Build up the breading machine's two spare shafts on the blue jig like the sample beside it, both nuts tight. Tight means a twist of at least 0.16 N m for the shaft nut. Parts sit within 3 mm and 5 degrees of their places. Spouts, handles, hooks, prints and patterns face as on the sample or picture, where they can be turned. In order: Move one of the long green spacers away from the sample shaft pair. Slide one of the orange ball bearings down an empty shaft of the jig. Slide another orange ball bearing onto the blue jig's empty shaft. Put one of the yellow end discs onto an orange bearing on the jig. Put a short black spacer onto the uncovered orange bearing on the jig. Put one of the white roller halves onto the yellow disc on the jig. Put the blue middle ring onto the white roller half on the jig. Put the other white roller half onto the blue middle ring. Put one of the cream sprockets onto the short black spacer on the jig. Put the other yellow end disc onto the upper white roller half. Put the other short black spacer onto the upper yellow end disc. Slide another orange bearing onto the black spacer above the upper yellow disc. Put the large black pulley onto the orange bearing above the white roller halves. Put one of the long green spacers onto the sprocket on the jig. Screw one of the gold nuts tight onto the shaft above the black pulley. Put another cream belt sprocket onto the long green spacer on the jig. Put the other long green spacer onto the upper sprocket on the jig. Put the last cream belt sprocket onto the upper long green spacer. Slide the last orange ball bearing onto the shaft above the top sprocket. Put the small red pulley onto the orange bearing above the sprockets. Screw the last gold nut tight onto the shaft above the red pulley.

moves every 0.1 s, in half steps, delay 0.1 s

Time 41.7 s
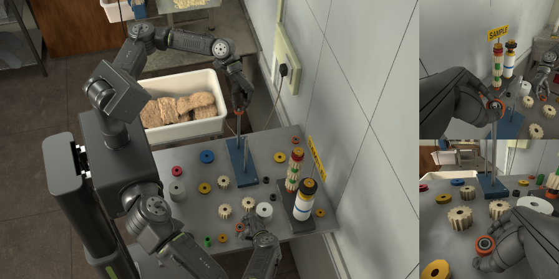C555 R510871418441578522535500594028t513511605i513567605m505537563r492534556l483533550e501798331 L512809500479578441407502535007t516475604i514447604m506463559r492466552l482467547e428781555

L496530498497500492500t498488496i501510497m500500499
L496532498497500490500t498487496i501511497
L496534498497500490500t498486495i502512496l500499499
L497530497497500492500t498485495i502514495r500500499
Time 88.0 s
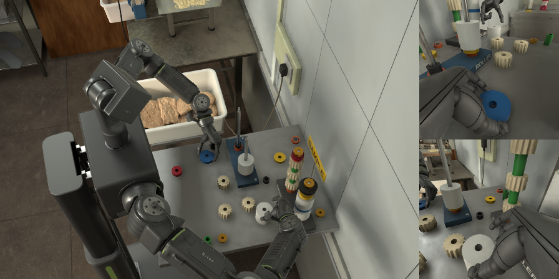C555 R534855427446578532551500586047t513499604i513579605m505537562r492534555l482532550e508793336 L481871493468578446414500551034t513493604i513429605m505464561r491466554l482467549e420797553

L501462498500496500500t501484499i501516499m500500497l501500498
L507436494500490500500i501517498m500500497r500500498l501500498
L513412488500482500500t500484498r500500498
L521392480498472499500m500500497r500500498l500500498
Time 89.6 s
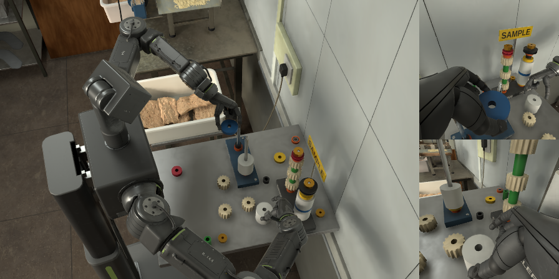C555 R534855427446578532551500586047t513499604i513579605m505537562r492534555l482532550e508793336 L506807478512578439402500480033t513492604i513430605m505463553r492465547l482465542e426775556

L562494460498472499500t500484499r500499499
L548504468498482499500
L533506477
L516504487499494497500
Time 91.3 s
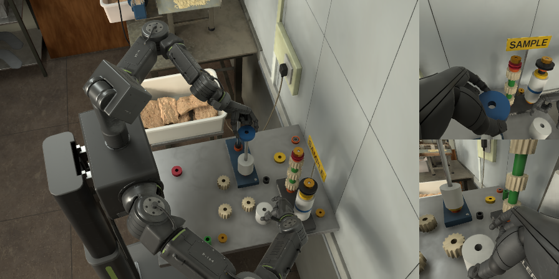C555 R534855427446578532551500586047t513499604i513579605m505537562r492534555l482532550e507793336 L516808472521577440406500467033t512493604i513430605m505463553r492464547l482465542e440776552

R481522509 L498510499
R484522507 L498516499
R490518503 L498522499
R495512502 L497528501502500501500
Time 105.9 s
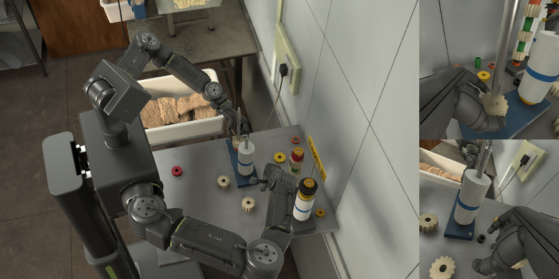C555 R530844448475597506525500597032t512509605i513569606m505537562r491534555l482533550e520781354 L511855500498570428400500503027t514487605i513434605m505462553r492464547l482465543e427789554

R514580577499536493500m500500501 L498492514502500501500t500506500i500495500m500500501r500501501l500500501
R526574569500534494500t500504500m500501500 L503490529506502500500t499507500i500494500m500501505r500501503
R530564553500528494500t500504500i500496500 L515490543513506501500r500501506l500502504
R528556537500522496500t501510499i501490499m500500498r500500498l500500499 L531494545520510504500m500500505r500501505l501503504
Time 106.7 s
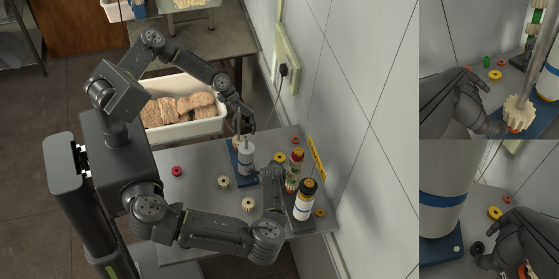C555 R536865464482598510550500586024t513514604i513565606m505536562r491534556l482533550e522793371 L519856509491580440401497510038t513495605i513427605m505463561r492466553l482467548e438786552

L603540460524524495500m500500501r500500502l500500501
L610530448519528491500l500500501
L605516439517526490500
L592508434515524489500
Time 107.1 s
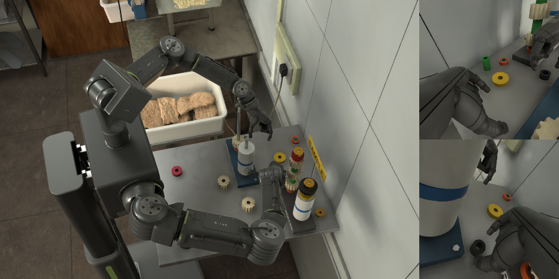C555 R536866464482598510551500586026t512513604i513566606m505536563r492534556l482533550e522794371 L536862504486587452403497524038t513495605i513427605m505463562r492466555l482467550e456792542

L572506434515518491500
L555510440512514492500
L535516456
L520520472505506498500e529514462
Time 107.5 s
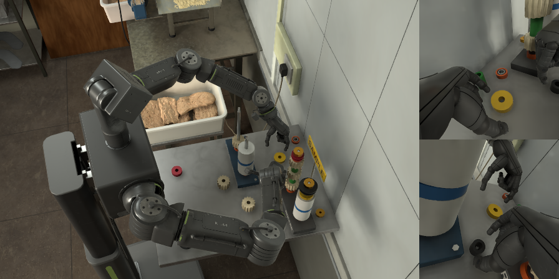C555 R536866464483598510551500586026t512513604i513566606m505536563r492534556l482533550e522794371 L548864494485591460406499534038t513495605i513427605m505463562r492466556l482467550e467795532

L508514486e518508477
L500506494501502498500e509504489
hold
hold
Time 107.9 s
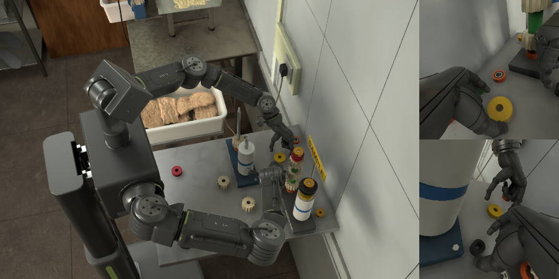C555 R536866464482598510551500586026t512513604i513566606m505536563r492534556l482533550e522794371 L550866492485591462407500536038t513495605i513427605m505463562r492466556l482467550e469796529

hold
hold
L497508492
L495518487
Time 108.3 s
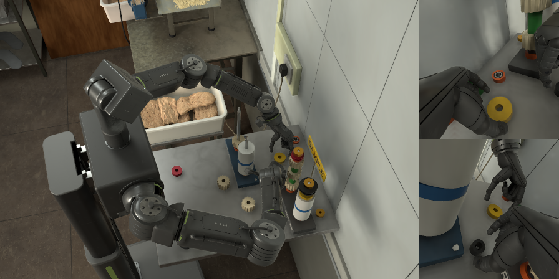C555 R536866464482598510551500586026t512513604i513566606m505536563r492534556l482533550e522794371 L550866492486591462407500536038t513495605i513427605m505463562r492466556l482467550e469796529

L495524487
L496522490
L496516494
L495510496
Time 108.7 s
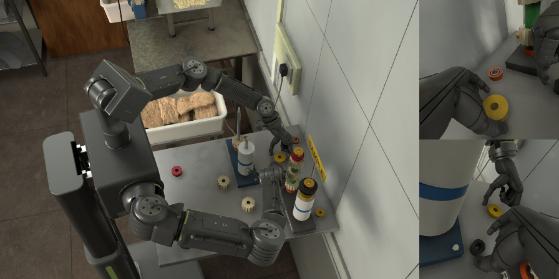C555 R536866464482598510551500586026t512513604i513566606m505536563r492534556l482533550e522794371 L550870490485591462407500536038t513495605i513427605m505463562r492466556l482467550e469798528

L496504498
hold
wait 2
Lt500495500i500506500
L498500499t500490500i500512500
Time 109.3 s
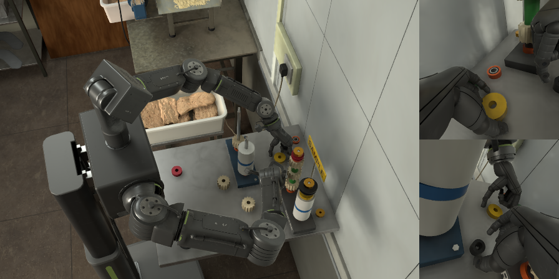C555 R536866464482598510551500586026t512513604i513566606m505536563r492534556l482533550e522794371 L550871490486591462407500536037t513495605i513427605m505463562r492466556l482467550e469799528

Lt500489500i500511500
Lt500491500i500505500
Lt499499500
L496496498t500494499i501508499m500500499r500500499l500500499
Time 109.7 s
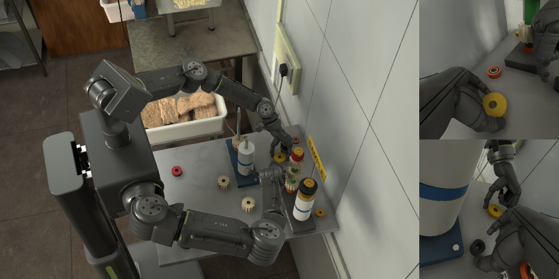C555 R536865464483598510551500586026t512513604i513566606m505536563r492534556l482533550e522794371 L550871490485591462407500536026t513488605i513435606m505463562r492466556l482467550e469799527

L497480501t500489498i501515497m500500497r500500497l501500498
L498460506t501486498i502515497
L495426513500502500500t500488498i501512498m500500497l501499498
L488400519500504500500t500493499i501507499m500500497r500500498l500500498e489436537
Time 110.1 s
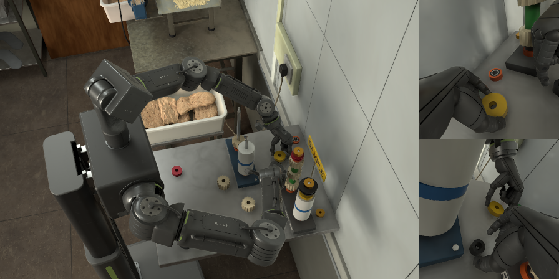C555 R536866464482598510551500586026t512513604i513566606m505536563r492534556l482533550e522794371 L550866491485591462407500536025t513488605i513438605m505463559r492466553l483467548e468796530

L475378514500508500500t500492499i501508499r500500498l500500498e477418547
L462366502500510500500t500490499i501510499m500500497r500500498l500500498e474408548
Re502494505 L449362481500510500500t500488498i501511498r500500498
L443362466500510500500t500487498i501513497m500500498r500500498l500499498
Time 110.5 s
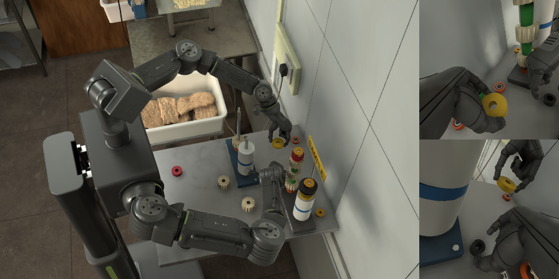C555 R536866464482598510551500586026t512513604i513566606m505536563r492534556l482533550e522794371 L545846492484592463408500540025t513488604i513438606m505463556r492466550l482467545e464781538

L441362461499510502500t501485498i502514497m500500498r500500498
L442362461499510502500t501484497i502515496m500500498r500499498
L443362464499510502500i502515497m500499498l500499499
L442364463499510502500e463432515
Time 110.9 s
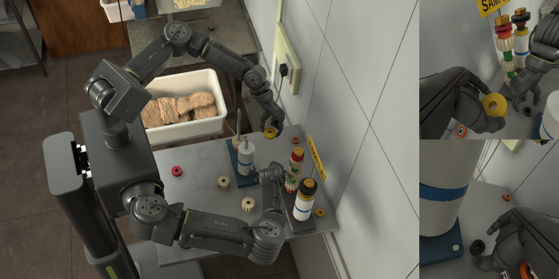C555 R536865464482598510551500586026t512513604i513566606m505536563r492534556l482533550e522793371 L536824486482591464410500544024t513488604i513438605m505463553r492465548l482466544e457767543

L434384456500512500500r499499499l500499499e465438512
L425410446500510500500e466446510
L423446440499510502500e474462506
L427476442e479472504
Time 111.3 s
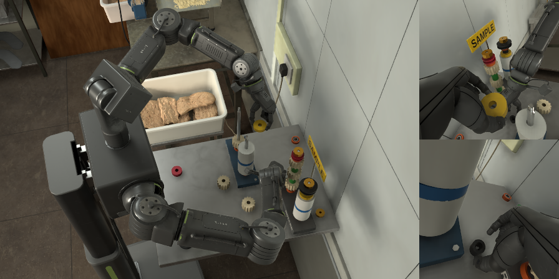C555 R536865464482598510551500586026t512513604i513566606m505536563r492534556l482533550e522793371 L525807479481592465413501549025t513487604i513438605m505462553r491465547l482465543e451757545

L441496454499506502500
L457504467
L475504481
L487502490t501489499i501511498r500499499
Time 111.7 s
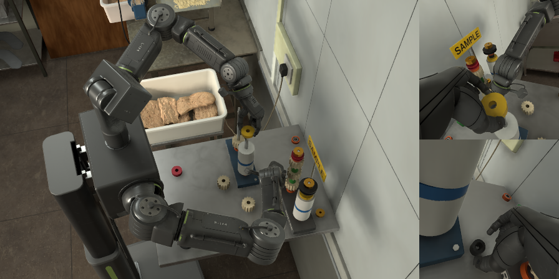C555 R536866464482598510551500586026t512513604i513566606m505536563r492534556l482533550e522793371 L517807473480591465414500551025t513487604i513438605m505462553r491465547l482465543e449755546

Lt501493500i500507499r500499500
Lm500500501l500501501
Lr500500501
Lt500492499
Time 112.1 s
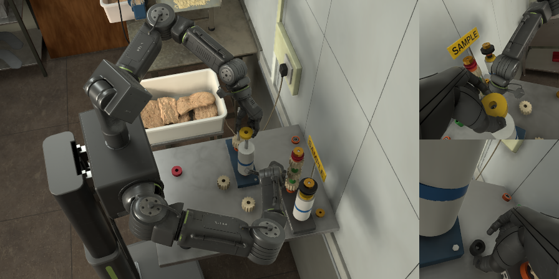C555 R536866464482598510551500586026t512513604i513566606m505536563r492534556l482533550e522793371 L516807472479591465414500551026t513488605i512437605m505462554r491464548l481465544e448755546

R496504498 L499500497
R494512500 L501504498
R493520501 L502508496
R493522501 L501514498
R495520502 L499520497
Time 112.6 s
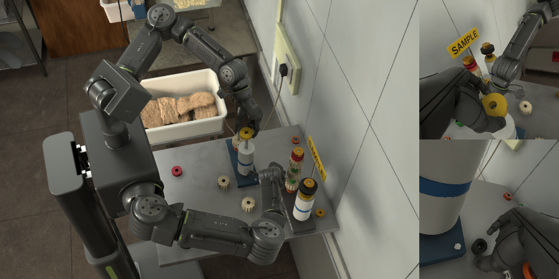C555 R536868464482598510551500586026t512513604i513566606m505536563r492534556l482533550e522795372 L517808472479591465414500551026t513488605i512437605m505462554r491464548l481466544e449755546

R496514500 L498526499
L498532499
L498538499
L498546499
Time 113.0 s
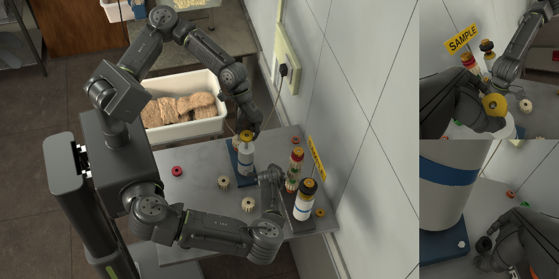C555 R535870465482598510551500586026t512513604i513566606m505536563r492534556l482533550e521796372 L517813472479591465414500551026t513488605i512437605m505462554r491464548l481466544e450758546

L499554497e514520497
L499558497e514520497
L496554498
L496544498
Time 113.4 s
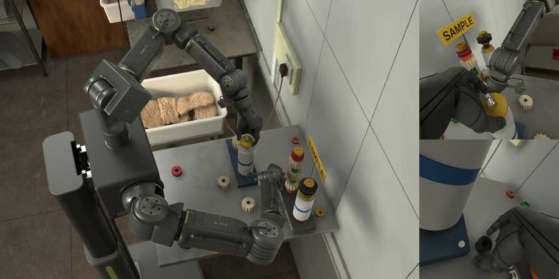C555 R535870465482598510551500586026t512513604i513566606m505536563r492534556l482533550e521796372 L517822472479591465414500551026t513488605i512437605m505462554r491464548l481466544e452761546

L496530498
L499518497
hold
hold
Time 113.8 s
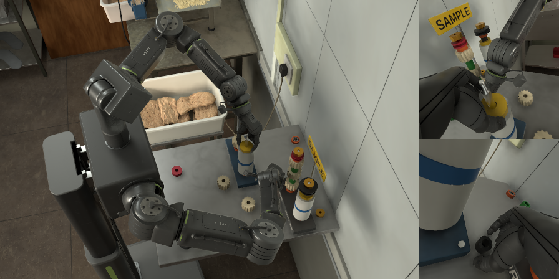C555 R535870465483598510551500586026t512513604i513566606m505536563r492534556l482533550e521796372 L517827472479591465414500551026t513488605i512437605m505462554r491464548l481466544e453763545

Lt499491499i501509499m500501501
Lt499489498i501511498m500501500
Lt499487498i502512497m500500499r500500499
Rt500503500i500497500 Lt499490499i501510498
R498500499t500509500i500491500 L496500498t500497500i500503500m500500501r500500499
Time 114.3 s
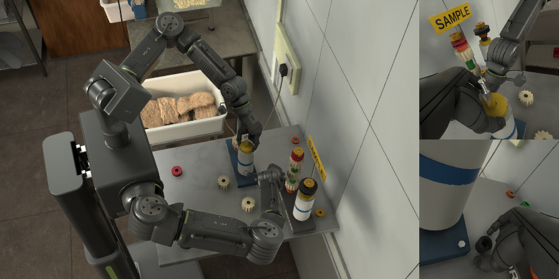C555 R535870465482598510551500586025t513513604i513566606m505536563r492534556l482533550e521796372 L517827472479591465414500551025t513488604i513438605m505462553r491464547l481466544e453763545

Rt500512500i500487500 L496498498t500501500i499499500m500500501r500500501
R498502499t500511500i500489500 L496496498t500501500i500498500r500500501
Rt500504499i500495499l500500499 L499494502t500502500i500498500
Rt501509498i502491497m500500498r500500498l500500498 L508488512500496500500t500502500i500498500
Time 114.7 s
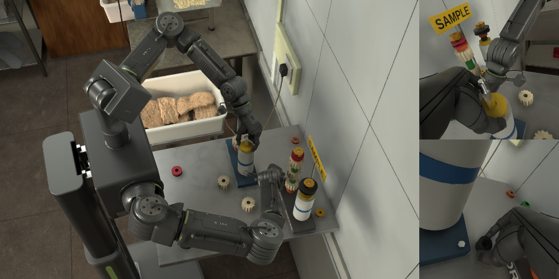C555 R536870465482598510551500586010t513523604i513555606m505536562r492534556l482533550e521796372 L517827472479591465414500551028t513490605i512435605m505463554r491464548l481466544e453763545

Rt501514496i502485495m500500497l501500498 L520482525499490502500t500505500i500493500m500500501r500500501l500500501
Rt501514496r500500497l501500498 L538484539498478504500i500493500m500501504
Rt501515496m500500497l501500498 L552490547498468506500t499502500m500501506r500503503l501502503
Rr500500498 L561504551497460507500m500501506r500502504l501502503e515490489
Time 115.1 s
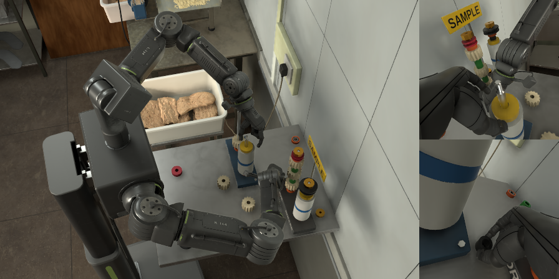C555 R535871465483598510551500586009t513524604i513554605m505537559r492534553l483533548e521796372 L522825478481591462410499543035t513494605i512429605m505464558r491465550l481466545e452762546

Rm500500497r500500498l500500498 L565518553495454507500m500500504r500500502l501500502
Ri502486495r500500498 L560532553494450504500r500500502l500500501
R498496499 L555542555493448501500r500500502l500500501
R497482501m500500497r500500498l500501498 L549552555491448501500m500500501e516510492
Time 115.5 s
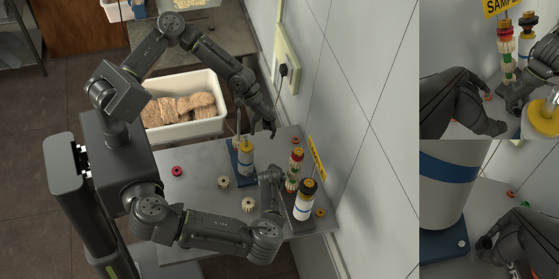C555 R536870465482598510551500586009t513524604i513554605m505537556r492534550l482533546e521796372 L534830487490588454401496514035t512494605i512428605m505464562r492466553l482467548e455761544

R498464504500498500500 L546558556490448498500r500500502l501500501e518522492
R497440514500494500500 L546564556491448496500r500500502l501500501e518528492
R494420521500490500500m500501498r500501498l500501499 L545566553491450496500l500500501e518544494
R488396525500486500500 L547562549489450495500l500500501
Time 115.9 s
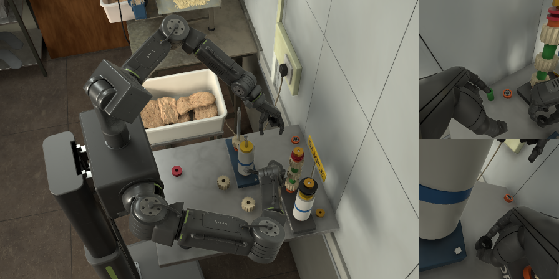C555 R535863467482598510549500587009t513524604i513554605m505537553r492534549l482534544e523792373 L542839495503586449401497488035t512494605i512428605m505464562r492466555l482467549e457765543

R483380521500484500500 L548562548489450495500l500500501
R481370509500482500500 L548558546492448494500
R481366499500480500500e506424485 L548558546492448494500
R482364491499480502500 L547556543492446493500
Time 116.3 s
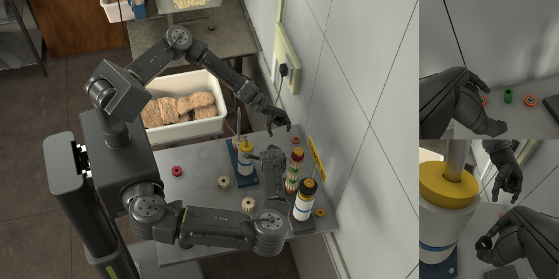C555 R533843469482598508541500591009t513524604i513554605m505538552r492535548l482535543e524780372 L550849503519583448408497462035t512494605i512428605m505464563r492466556l482467550e458779543

R482364491501480503500 L546556540493446491500
R481364494501480503500 L541554536495448491500
R474368500500480500500 L538554533495452491500
R464380505500480500500e497448503 L533550524497458492500e515568463
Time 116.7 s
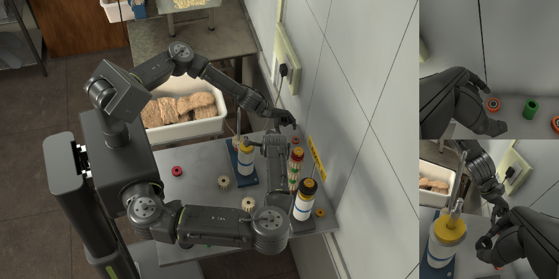C555 R530821468481598506530500595009t513524604i513554605m505538552r492535548l482535543e524770369 L559858509536580452422498437035t512494605i512428605m505464563r492466556l482467550e458795540

R451398508500480500500 L527546520497466492500e517556464
R439428512499482502500 L520540510499474493500
R436458515499486502500 L513532501500482496500
R445484514 L507522499
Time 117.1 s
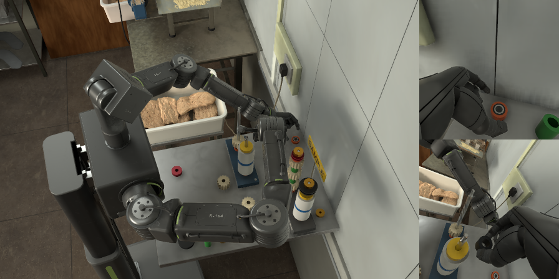C555 R522807470480598504520500598009t513524604i513554605m505538552r492535548l482535543e524763370 L563865512547578458433500426035t512494605i512428605m505464563r492466556l482467550e460803534

R459498511
R474502505500498500500
hold
hold
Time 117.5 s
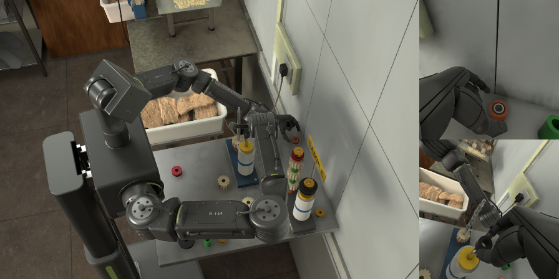C555 R517807472480598503518500598009t513524604i513554605m505538552r492535548l482535543e524762372 L564866512548578459435500424035t512494605i512428605m505464563r492466556l482467550e461804533

hold
R498498499
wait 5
R498502499 L505506493t500495500i500504500
R500506500 L511516489i500505500m500500499
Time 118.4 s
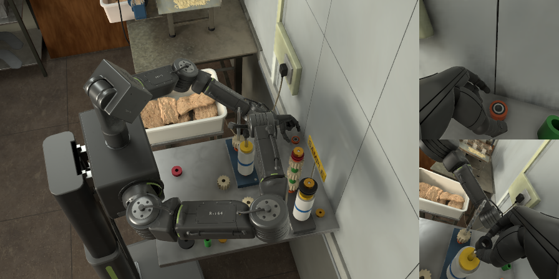C555 R517807472480598503518500598009t513524604i513554605m505538552r492535548l482535543e524762372 L564866512548578459435500424035t512494605i512428605m505464563r492466556l482467550e461804533

R500512500 L513522488t500499500i500502500m500499500
R501516498 L508522490t500499500i500502500m499500500
R499522497 L503516493t501492499i501508499m500500499r500500499l500500499
R497528497t500515495i502486496r500501499l500501499 L499510497t500498500i500502500m500501500r500500499l501500500
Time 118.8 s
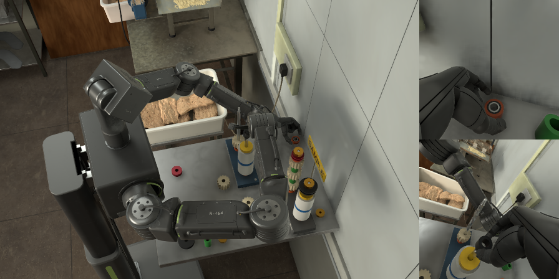C555 R517809472480598503518500598009t513524604i513554605m505538552r492535548l482535543e524764372 L566870511548578459435500424029t512490605i512433605m505463562r492466556l482467550e463806530

R496536498 Lt500501500i500498500m500500501r500501500
R496544498 Lm500500501r500500501l500500501
R498552499e503526503
R498556499e502522505
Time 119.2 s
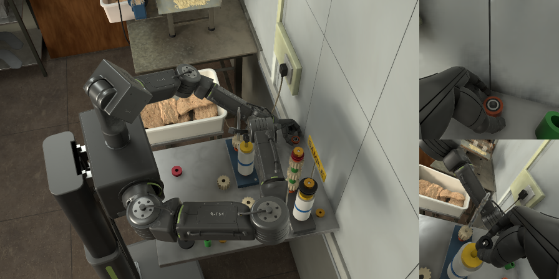C555 R517815472480598503518500598009t512525604i512555605m505538552r492535547l482536542e524767373 L566871510548578459435500424028t513489604i513433605m505464563r492466556l482467550e463807529

R499548497
R498536499
hold
R498508499
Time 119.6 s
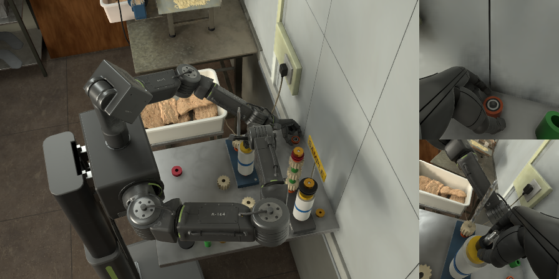C555 R517823472480598503518500598009t512525604i513555605m505538552r492535547l482536542e525770373 L566871510548578459435500424028t513489604i513433605m505464563r492466556l482467550e463807529

hold
hold
R498500499t501511497i502489497r500501500 L499500497t500496500i500503500
R498498499t500504499i500496499r500501500 L499502497t500491500i500508500
Rt500499500i500501500r500499500 Lt500487500i500512500
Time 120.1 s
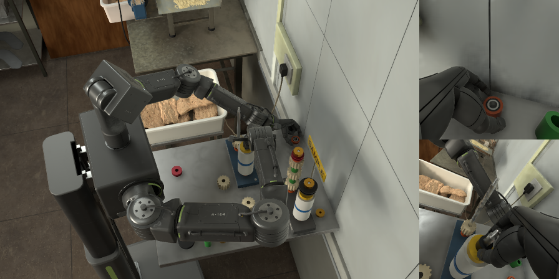C555 R517823472480598504518500598009t512524604i513555605m505538552r492536547l482536542e524770373 L566871510548578459435500424023t513486605i513436605m505464563r492466556l482467550e463807529

R499494497t500499500i500501500r500499500 L498500499t500497500i500503500r500500499
R502480496502498501500t500498500i500502500 Lt501492499i501507499m500500498r500500498l501500498
R505462493502496501500t500498500i500502500 L498496499t501488497i502512497m500500497r500500497
R494442482502492505500t500495500i500505500m500500502r500500501l500499501 L496480500t501486496i502514496l501500498
